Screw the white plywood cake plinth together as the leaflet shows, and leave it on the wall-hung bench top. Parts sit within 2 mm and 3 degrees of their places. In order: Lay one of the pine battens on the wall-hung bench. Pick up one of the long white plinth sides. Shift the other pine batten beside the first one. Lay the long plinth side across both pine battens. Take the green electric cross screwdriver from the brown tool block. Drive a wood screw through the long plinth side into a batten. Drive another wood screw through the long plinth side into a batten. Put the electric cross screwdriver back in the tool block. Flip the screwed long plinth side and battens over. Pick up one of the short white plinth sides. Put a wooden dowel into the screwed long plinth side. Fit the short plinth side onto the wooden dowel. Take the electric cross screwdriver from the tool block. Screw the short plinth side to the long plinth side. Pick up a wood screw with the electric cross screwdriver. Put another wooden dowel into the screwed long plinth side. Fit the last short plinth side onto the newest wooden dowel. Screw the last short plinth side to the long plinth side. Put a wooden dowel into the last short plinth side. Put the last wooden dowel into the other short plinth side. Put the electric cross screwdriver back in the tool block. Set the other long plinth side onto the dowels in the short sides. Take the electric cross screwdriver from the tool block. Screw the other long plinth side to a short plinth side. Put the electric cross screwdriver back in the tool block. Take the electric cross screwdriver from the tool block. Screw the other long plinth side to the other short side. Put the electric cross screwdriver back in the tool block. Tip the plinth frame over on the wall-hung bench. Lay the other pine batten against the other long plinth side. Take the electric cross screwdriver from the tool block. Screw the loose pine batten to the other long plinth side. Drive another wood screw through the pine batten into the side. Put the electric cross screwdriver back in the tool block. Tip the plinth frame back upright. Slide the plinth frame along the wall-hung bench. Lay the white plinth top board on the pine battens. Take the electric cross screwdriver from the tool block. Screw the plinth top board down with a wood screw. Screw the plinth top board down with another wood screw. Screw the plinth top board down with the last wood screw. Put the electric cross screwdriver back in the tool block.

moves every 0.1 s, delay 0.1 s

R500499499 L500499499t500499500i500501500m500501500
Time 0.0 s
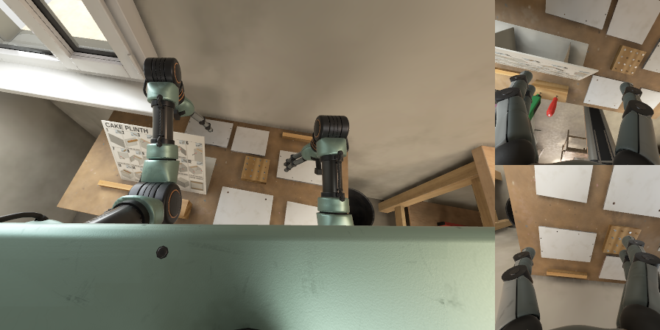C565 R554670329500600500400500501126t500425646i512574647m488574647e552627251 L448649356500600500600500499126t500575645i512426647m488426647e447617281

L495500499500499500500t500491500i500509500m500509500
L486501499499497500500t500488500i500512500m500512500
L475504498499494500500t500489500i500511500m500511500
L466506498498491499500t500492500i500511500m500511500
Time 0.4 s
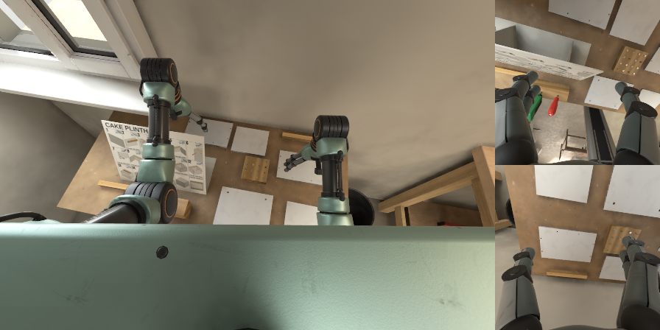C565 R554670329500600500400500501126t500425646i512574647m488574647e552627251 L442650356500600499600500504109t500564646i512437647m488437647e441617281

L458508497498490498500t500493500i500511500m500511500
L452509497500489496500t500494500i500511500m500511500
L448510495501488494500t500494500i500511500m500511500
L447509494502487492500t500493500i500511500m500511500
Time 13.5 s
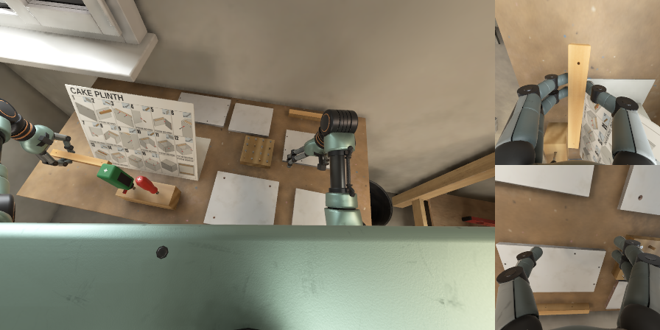C565 R553666332489599499401489502106t500438646i512560647m488560647e559627254 L340660337503600502522497597017t500517644i512483646m488483646e379592267

R496478508499501516500t500506500i500488500m500488500 L507447517504509494500
R496479508499501516500t500507500i500489500m500489500 L510448516504510493500
R497478509499500516500t500507500i500489500m500489500 L515448516505511491500
R497478509499500516500t500508500i500488500m500488500 L520450516506512489500
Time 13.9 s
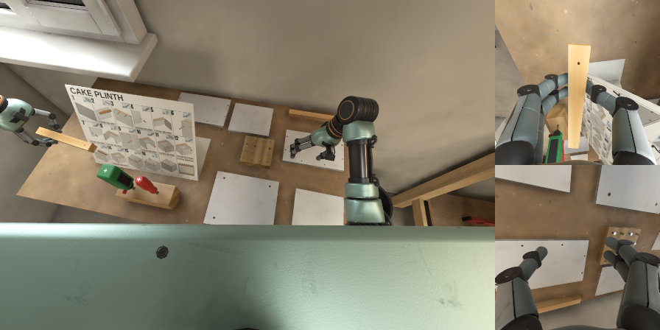C565 R550656336464593498407464503081t500447646i512545647m488545647e574624262 L344635346513599507536488593017t500517644i512483646m488483646e377583274

R496479508499501516500t500508500i500488500m500488500 L525458516507513489500
R496479508499501516500t500509500i500495500m500495500 L529463518508513489500
R496479508499501516500t500509500i500495500m500495500 L533469519508513488500
R496478508499500517500t500509500i500497500m500497500 L535473520508513488500
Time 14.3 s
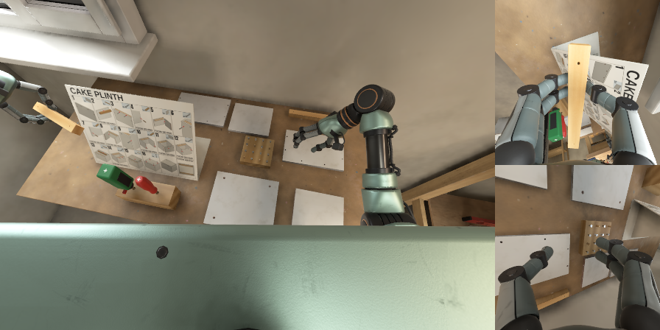C565 R548648339446584497416447504062t500455646i512534647m488534647e580621265 L353620352529595513548474584017t500517644i512483646m488483646e377579278

R496479509499500517500t500500499i500498500m500498500 L539477522508512488500
R496479509499501516500t500511498i500489498m500489498 L542479524509511487500
R496479508499501516500t500504500i500499500m500499500 L543482525510510487500
R496479507499501516500t500505500 L543483525510509488500
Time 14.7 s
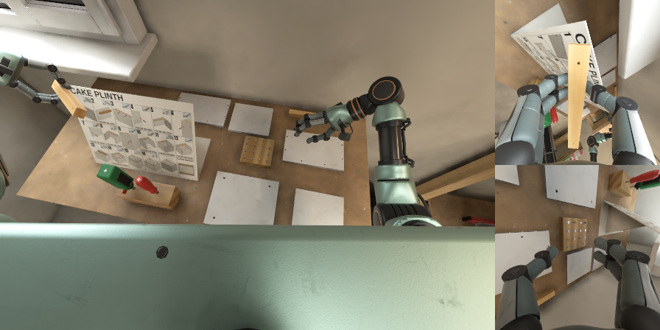C565 R545638343428569496431428506052t500462645i512531647m488531647e586618268 L369610362548586517556455570017t500517644i512483646m488483646e382577286

R496478508499501516500t500501501 L545483526509508488500
R496479508499501516500i500502500m500502500 L546483526509506488500t500468482m500529486
R496479509500501516500t500501500 L546483526509505488500
R495479508500500516500 L545483525508504488500
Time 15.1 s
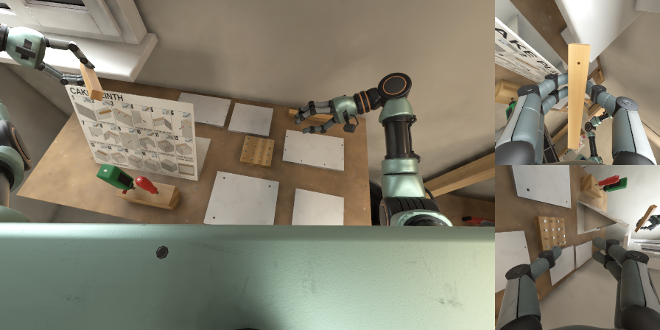C565 R543629347414551496449414508047t500467646i512531647m488531647e589615271 L388603374564574521554437556017t500517644i512483646m488483646e388577293

R495480508499500515500 L544481525508503488500
R494479508499501515500 L544480524507502488500
R495479508499501516500 L544478523507501488500
R495480507499501515500 L541478521507500489500
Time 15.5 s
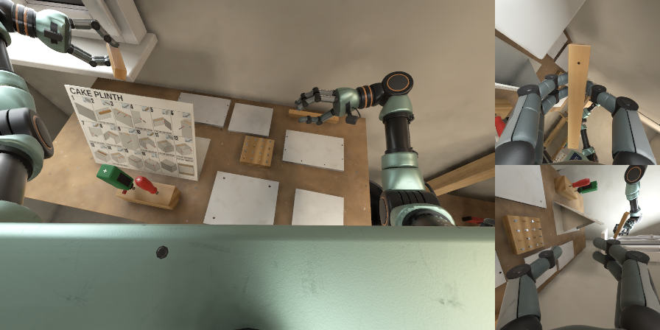C565 R540620351405530496470405509046t500468645i512531647m488531647e588614275 L408595386577559525544423546017t500517644i512483646m488483646e396577300

R497488504499500509500 L525485512
R499496500500500503500 L508494502501500498500
hold
hold
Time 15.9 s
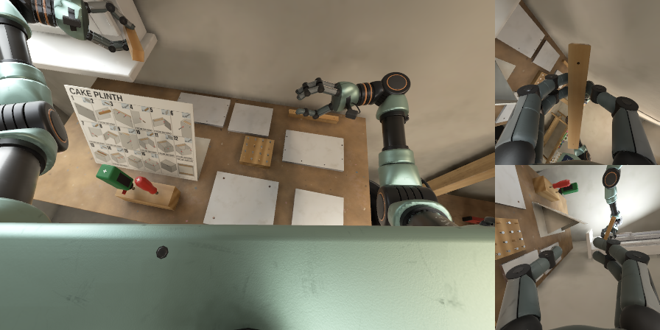C565 R539615353401516496484402511046t500468645i512531647m488531647e587613276 L419589392582549528536416541017t500517644i512483646m488483646e400577303

L500499498
R501499499
hold
R501498498
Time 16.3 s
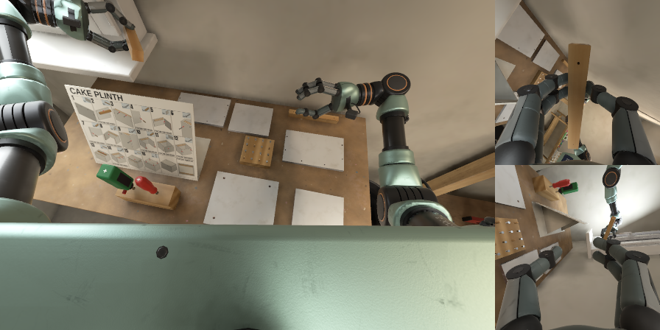C565 R539615353401516496484402511046t500468645i512531647m488531647e587613276 L419589392583549528536416541017t500517644i512483646m488483646e400577303

hold
hold
hold
hold
R498491503500500507500 L518487508503499495500
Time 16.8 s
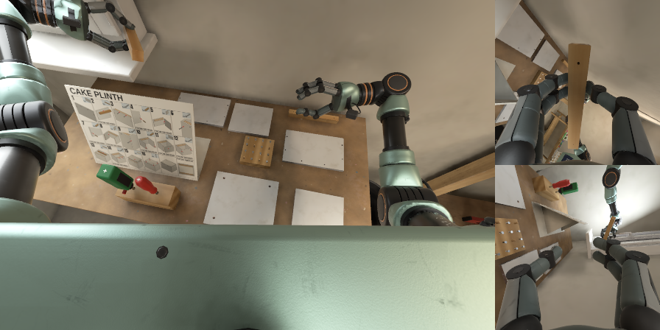C565 R539614353401516496484402511046t500468645i512531647m488531647e587613276 L419589392583549528536416541017t500517644i512483646m488483646e400577303

R496482506499500513500 L535475517505499489500
R495479508499501516500 L543468519506499487500
R495479509499501516500 L542466518506499487500
R494479508499501516500 L540465515506499487500
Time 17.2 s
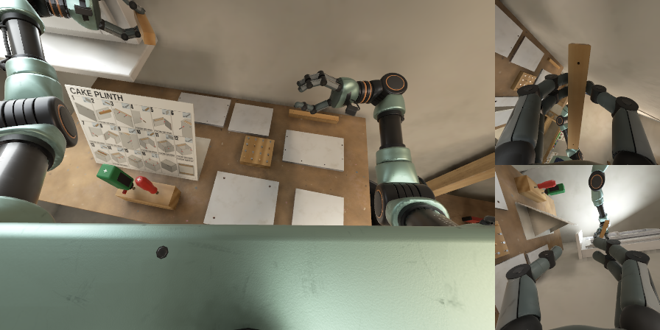C565 R537608356400501497499401512046t500468645i512531647m488531647e585613278 L430581398588537531525410536017t500517644i512483646m488483646e405577306

R493478507499501516500 L538464512506499486500
R493479507499501515500 L538463509506499485500
R494479508499500515500 L539463507506500485500
R494479508499501516500 L542465504507502485500
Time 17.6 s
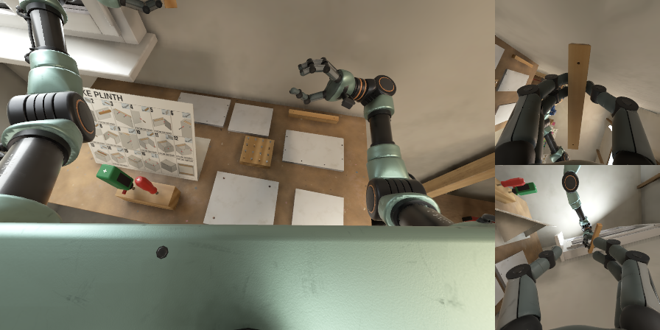C565 R534598360403475498524404513046t500468645i512531647m488531647e580612283 L449563405593512535503404527017t500517644i512483646m488483646e415578310

R494479508499501516500 L544468500507503484500
R493480508499501516500 L547472495508504483500
R493479508499501516500 L548479490508504483500
R493478507499501516500 L552489486508505484500
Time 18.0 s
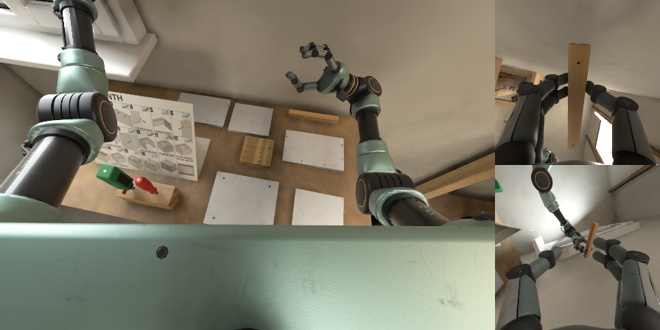C565 R532590364410456499543411514046t500468645i512531647m488531647e575612285 L466552405595491531484403518017t500517644i512483646m488483646e422580311

R493478507499501516500 L553497483508506484500
R493479508499500515500 L551505481507506485500
R493479508499500515500 L550511479506505486500
R493480507499501514500 L546513479506503487500
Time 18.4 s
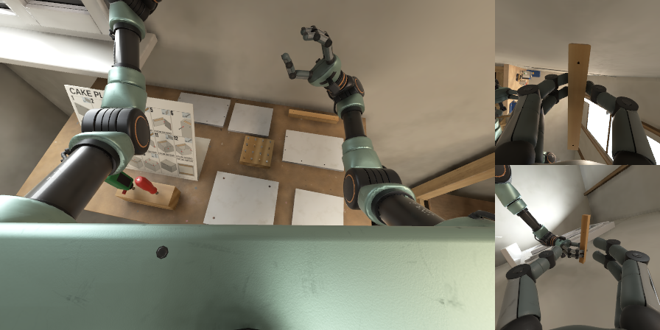C565 R529581368423436501563424515046t500468645i512531647m488531647e568611288 L488549399592466521463408510017t500517644i512483646m488483646e436589309

R493482505499501513500 L540513480505502488500
R494484504499501511500 L533513481503502490500
R495487504499500509500 L526511484502501492500
R497491502500500506500 L517507489502501495500
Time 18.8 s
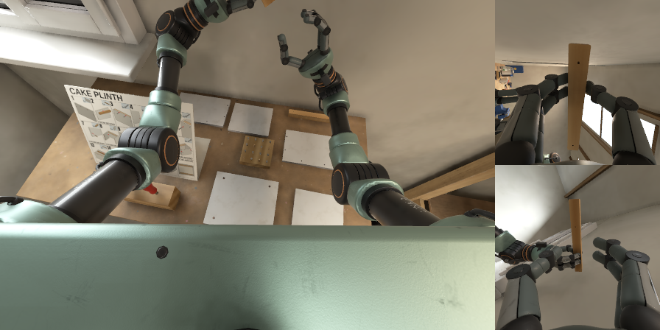C565 R527573371437422503577438516046t500468645i512531647m488531647e561610290 L506555390584448515447416505017t500517644i512483646m488483646e451598302

R498493501500500504500 L512505492501501497500
L505502495
R499498499500500501500 L502500497500500499500
hold
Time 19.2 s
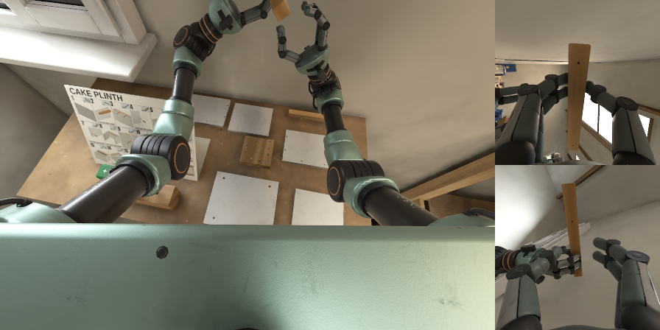C565 R526571372441419503580443516046t500468645i512531647m488531647e560609291 L511558388582444513443418505017t500517644i512483646m488483646e454599301

L499498498
hold
hold
hold
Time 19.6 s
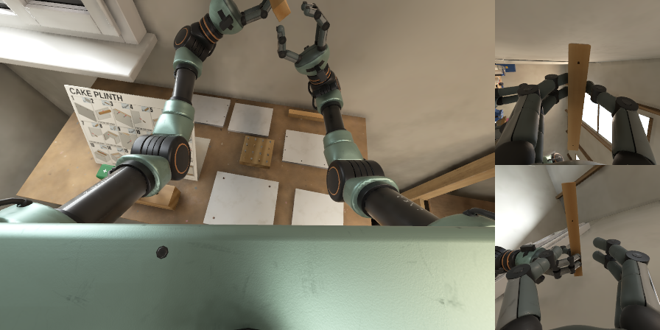C565 R526571372442419503581443516046t500468645i512531647m488531647e559609291 L511557388582444513443418504017t500517644i512483646m488483646e454599301

hold
R499498498
L499499498
hold
R499499498
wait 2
R496495498500501500500
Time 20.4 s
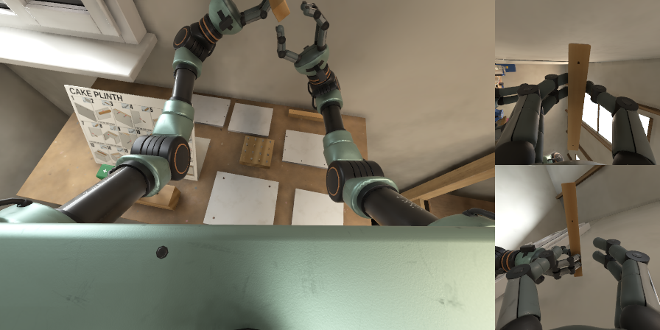C565 R526571372442419503580443516046t500468645i512531647m488531647e559609291 L511558388582444513443418504017t500517644i512483646m488483646e454599301

R492490499
R488486499501501500500
R485482500501501500500 Lt500469483i500529486m500530485
R483481500501502500500
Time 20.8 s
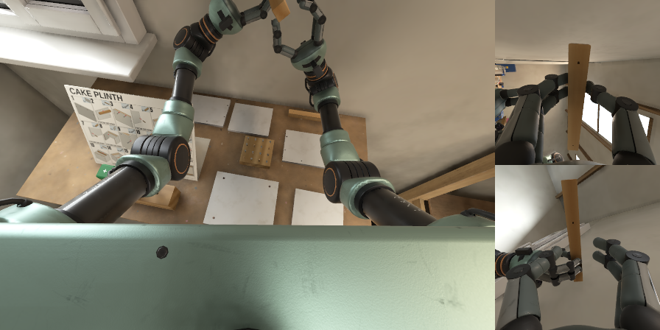C565 R522567372442419503581443514046t500468645i512531647m488531647e557609291 L511557388582444513443418504017t500517644i512483646m488483646e454599301

R483480500
R486482500
R489485499
R493488498
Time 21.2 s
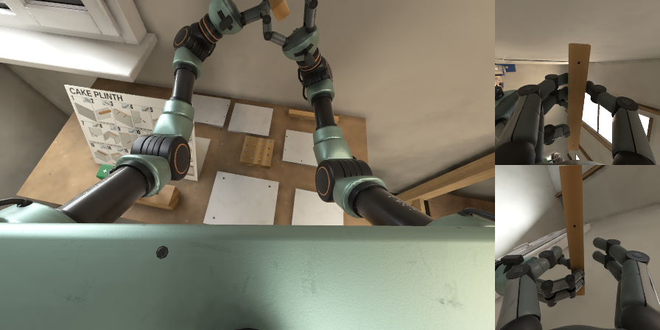C565 R516559373442419503581443513046t500468645i512531647m488531647e553609291 L511558388582444513443418504017t500517644i512483646m488483646e454599301

R495492499
hold
hold
hold
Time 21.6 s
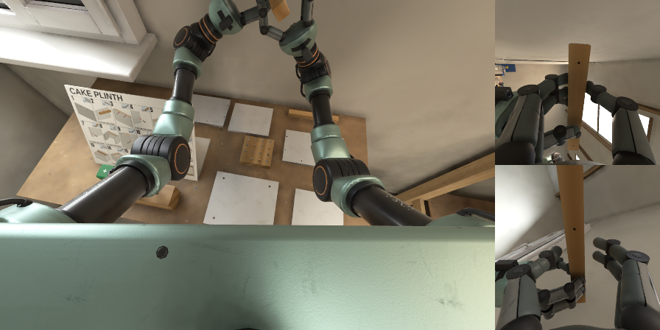C565 R514557373442419503581443513046t500468645i512531647m488531647e551608291 L511558388582444513443418504017t500517644i512483646m488483646e454599301

R500498498t500505500i500495500m500495500
hold
Rt500505500i500495500m500495500
Rt500505500i500495500m500495500
Rt500505500i500495500m500495500
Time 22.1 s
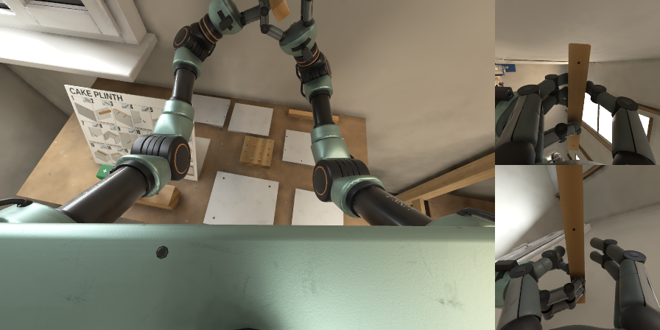C565 R514556373442419503581443513037t500473645i512526647m488526647e551608291 L511557388582444513443418504017t500517644i512483646m488483646e454599301

Rt500505500i500495500m500495500
Rt500505500i500495500m500495500
Rt500505500i500495500m500495500
Rt500505500i500495500m500495500
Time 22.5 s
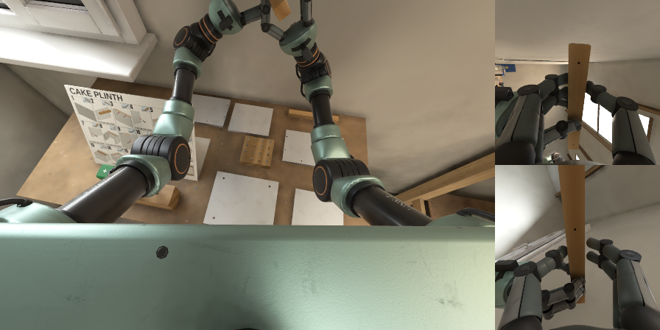C565 R514557373442419503581443513024t500479646i512520647m488520647e551608291 L511557388582444513443418504017t500517644i512483646m488483646e454599301

Rt500499500i500495500m500495500
Ri500499500m500495500
Rt500509497i500495498m500495498
Rt500525490i500485494m500486494
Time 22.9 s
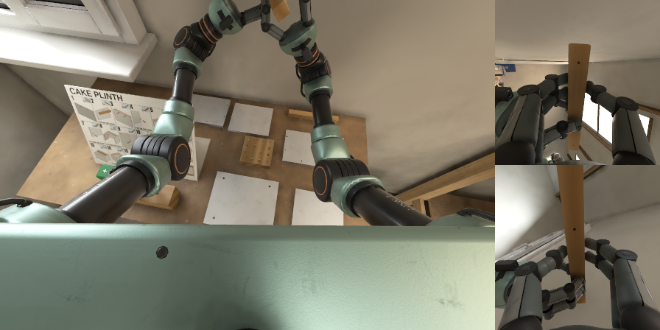C565 R514556373442419503581443513021t500478646i512517647m488516647e551608291 L511557388582444513443418504017t500517644i512483646m488483646e454599301

Rt500536481i500475488m500477488
Rt500536479i500472487m500474487
Ri500472486m500473487
Rt500535479
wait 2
Lt500483493i500516494m500516494
Lt500499500i500501500m500501500
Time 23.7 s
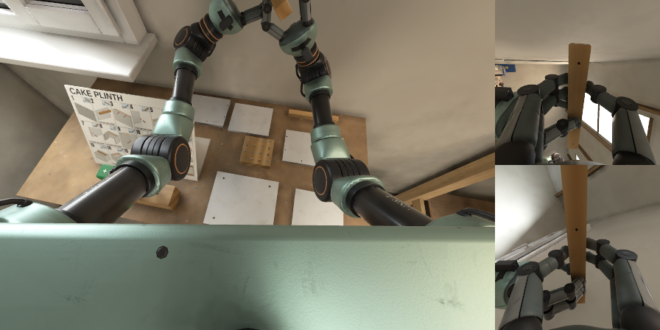C565 R514556373442419503581443513017t500482645i512517646m488516646e551608291 L511557388582444513443418504017t500517644i512483646m488483646e454599301

Lt500501500i500499500m500499500
Lt500502500i500497500m500498500
Lt500503499i500497499m500497499
Lt500508500i500492500m500492500
Lt500510501i500491500m500490500
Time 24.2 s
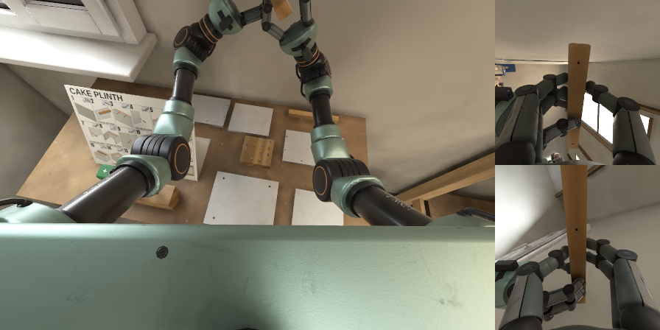C565 R514556373442419503581443513017t500482645i512517646m488516646e551608291 L511557388582444513443418504024t500521644i512479646m488479646e454599301

Lt500508501m500492500
Lm500496500
Lt500502500
hold
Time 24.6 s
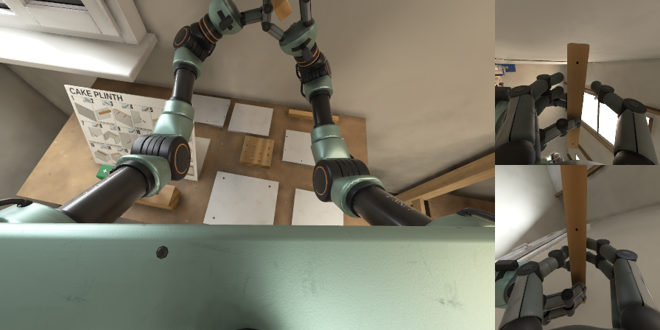C565 R514557373442419503581443513017t500482645i512517646m488516646e551608291 L511557388582444513443418504042t500530645i512471647m488471647e454599301

hold
L493503497
L486508496
L480512495
L480513495
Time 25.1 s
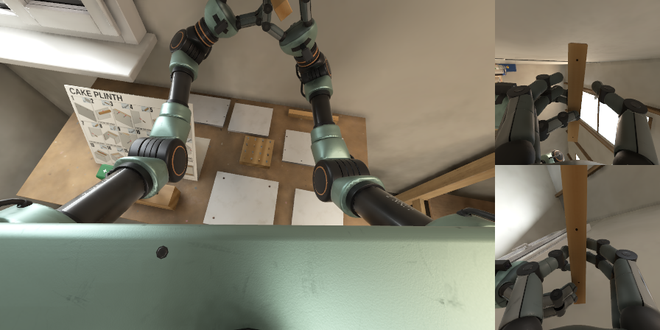C565 R514557373442419503581443513017t500482645i512517646m488516646e551608291 L507560387582444513443418505042t500530645i512471647m488471647e452600300

L483510496501500500500
L489506497
L495503497
hold
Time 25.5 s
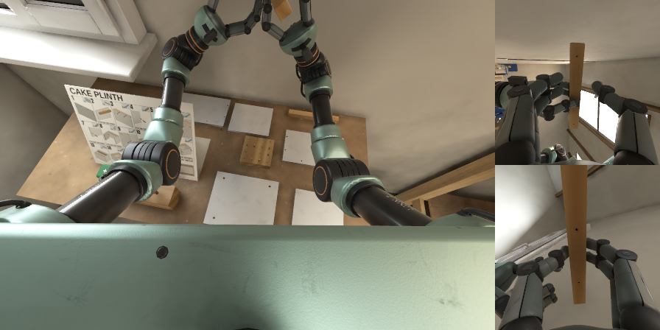C565 R514557373442419503581443513017t500482645i512517646m488516646e552608291 L501564386582444513443418504042t500530645i512471647m488471647e448602299

L500498498
hold
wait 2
Lt500504501i500496501m500496501
Lt500523502i500477502m500478502
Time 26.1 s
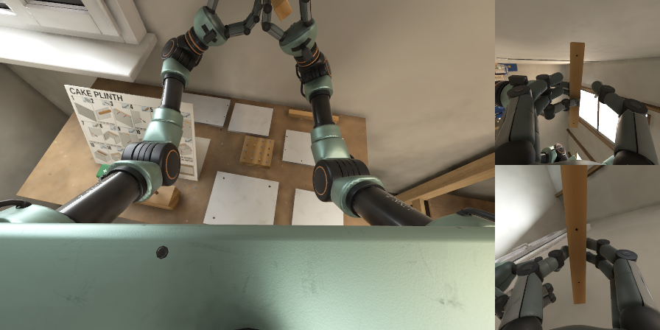C565 R514557373442419503581443513017t500482645i512517646m488516646e552608291 L500564386582444513443418504042t500530645i512471647m488471647e448602298

Rt500534480i500471486m500472486 Lt500550495i500453496m500453496
Lt500561484i500437484m500437484
Lt500550478i500450482m500450482
Li500468483m500468483
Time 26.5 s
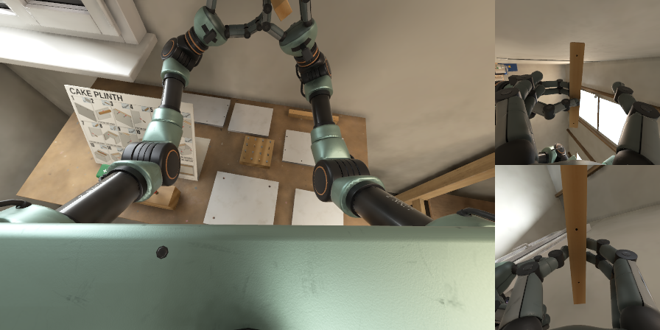C565 R514557373442419503581443513017t500482645i512517646m488516646e551608291 L500564386582444513443418504126t500573643i512430645m488430646e448602299

Lt500512490
hold
Lt500508493
hold
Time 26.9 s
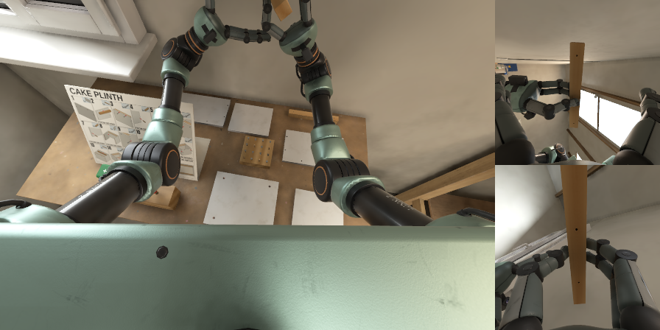C565 R514557373442419503581443513017t500482645i512517646m488516646e551608291 L500564386582444513443418504126t500598629i512398629m488398629e448602298

B500500497
B499499489
B498497477
B497495465
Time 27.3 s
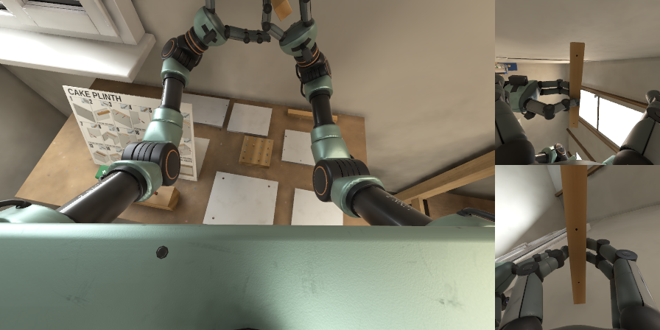C565 R514557373442419503581443513017t500482645i512517646m488516646e552608291 L501564386582444513443418504126t500602625i512398629m488398629e448602298

B496493453
R503499498500500501500 L503499498 B496492443
B495491435
B494491428
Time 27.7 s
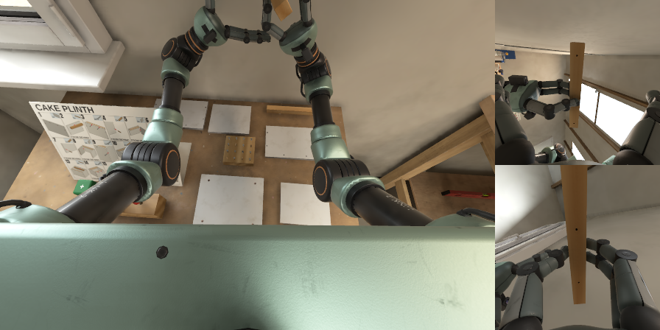C565 R514556373442418503581443513017t500482645i512517646m488516646e551608291 L500564386582444513443418504126t500602625i512398629m488398629e448602298

B493491425
B493490421
B494489420
B494490423
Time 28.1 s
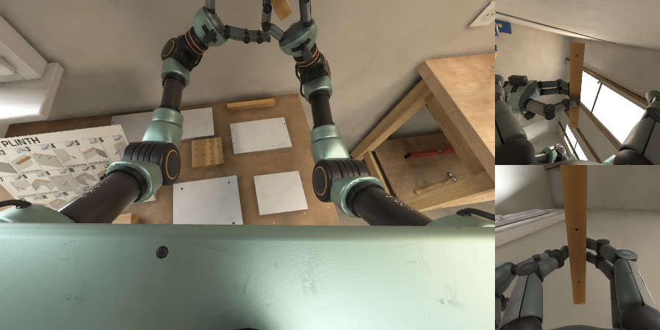C565 R514557373442418503581443513017t500482645i512517646m488516646e554608289 L501564386582444513443418504126t500602625i512398629m488398629e451602300

B494491427
B494491433
B495492442
B496494452
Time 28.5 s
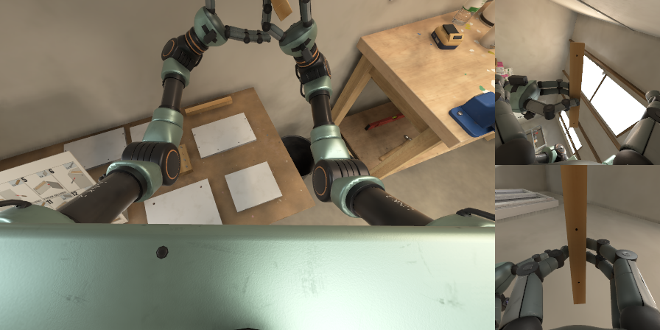C565 R514557373443418504581443513017t500482645i512517646m488516646e551608291 L500564386582444513443418504126t500602625i512398629m488398629e447602298

B497495461
B498497474
B499498486
hold
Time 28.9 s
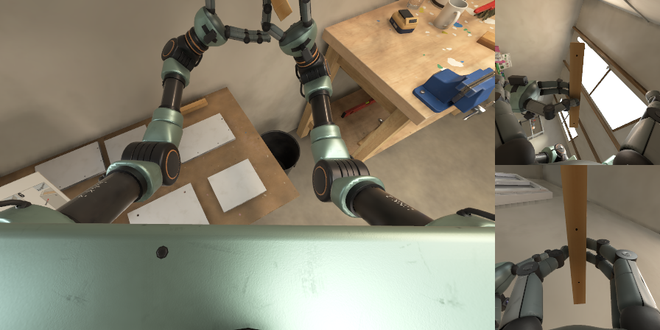C565 R514557373443418504581443513017t500482645i512517646m488516646e551608291 L500564386582444513443418504126t500602625i512398629m488398629e447602299

hold
hold
hold
hold
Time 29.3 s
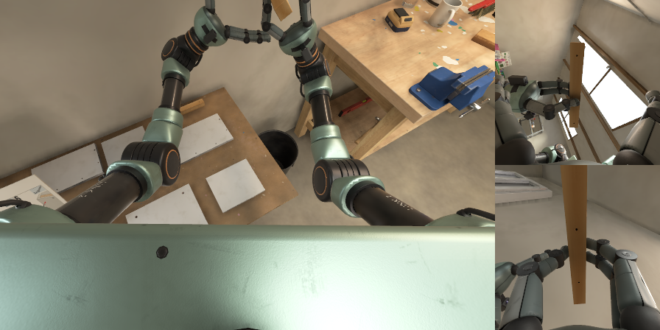C565 R514557373442418504581443513017t500482645i512517646m488516646e551608291 L500564386582444513443418504126t500602625i512398629m488398629e448602299

L500499498t500499501i500501500m500501500
L498503498502499503500t500490508i500510506m500510506
L495507497503499506500t500488510i500513508m500513508
L491511496505498509500t500491507i500505503m500505503
L489516495507497511500t500494504i500506504m500506504
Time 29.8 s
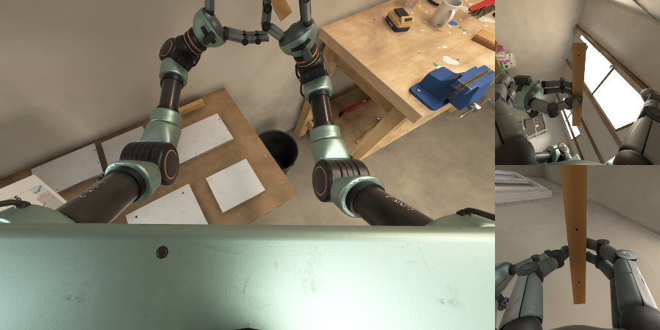C565 R514557373443418504581443513017t500482645i512517646m488516646e551608291 L500566386584447512446416502126t500595631i512406634m488406634e446602299

L488519494508497513500t500498501i500502501m500502501
L486522493509497516500t500493504i500506503m500506503
L486522493510497517500t500479511i500517508m500517508
L486523494510498517500t500502499i500501501m500501501
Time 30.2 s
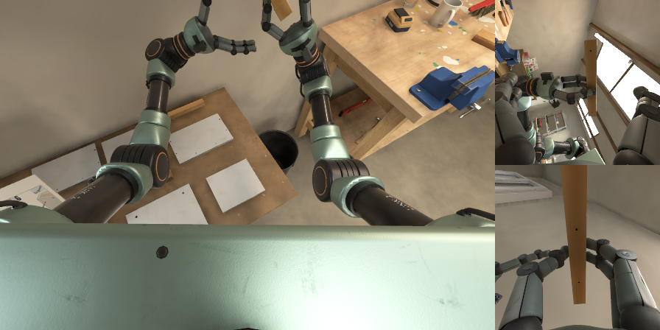C565 R514557373443418504581443513017t500482645i512517646m488516646e551608291 L495575384592463511464407490126t500589635i512411637m488411637e440604297

L486523494509499516500t500491504i500510505m500510505
L486523494509499516500t500510495i500493497m500493497
L486524493510499517500
L486523493510499518500
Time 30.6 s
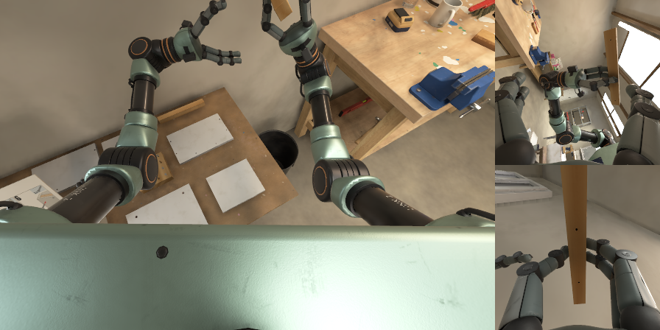C565 R514557373443418504581443513017t500482645i512517646m488516646e551608291 L488587382599487510490404474126t500583639i512417641m488417641e433605296

L486522494509500517500
L486523494509501517500
L487524494509502517500
L487523493508502517500
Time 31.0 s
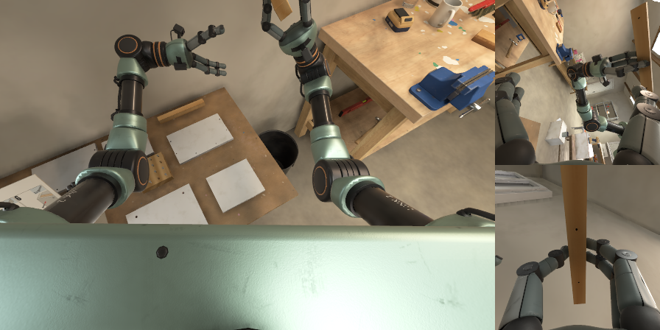C565 R514557373443418503581443513017t500482645i512517646m488516646e551608291 L483597380599508510512408462126t500589637i512413638m488413638e429605295

L487524493508502518500
L487524493508502517500
L487524494508503517500
L486524494508504518500
